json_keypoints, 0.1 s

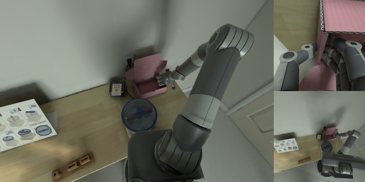R 651 -113 61, 47 20 -86, -32 95 5, 6, tips 0 -16 176, 30 14 179, 0 14 178, -30 14 178. Base. Head -4 57. Camera 10 152 901, 54 -4 -84, -7 -100 0
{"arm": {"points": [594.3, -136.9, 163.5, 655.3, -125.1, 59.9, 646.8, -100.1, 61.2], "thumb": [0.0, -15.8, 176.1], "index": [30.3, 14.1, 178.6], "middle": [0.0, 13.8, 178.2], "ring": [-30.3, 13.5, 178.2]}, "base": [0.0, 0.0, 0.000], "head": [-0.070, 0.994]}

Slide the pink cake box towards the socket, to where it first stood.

{"arm": {"points": [594.3, -137.2, 163.3, 655.0, -124.2, 59.9, 647.4, -101.6, 61.0], "thumb": [0.0, -16.9, 174.4], "index": [30.3, 16.6, 177.7], "middle": [0.0, 16.3, 177.1], "ring": [-30.3, 15.0, 177.2]}}
